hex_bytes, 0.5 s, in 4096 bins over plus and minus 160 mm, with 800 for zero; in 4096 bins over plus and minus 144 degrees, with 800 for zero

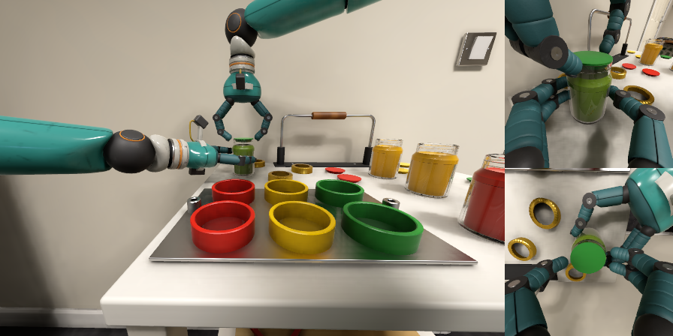R -24 32 436, 0 100 0, -100 0 -5, 58, tips 0 -38 136, 12 37 137, -12 37 137. L -28 81 431, 76 16 63, 64 1 -77, 54, tips 0 35 145, 12 -35 147, -12 -35 147. Base. Camera 926, 0 25 97, 100 0 0

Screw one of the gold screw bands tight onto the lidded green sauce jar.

75F7CC6CD8008018717CC8007DB841800838850800831850800800800800800800B5480063F709800977766800977766800800800
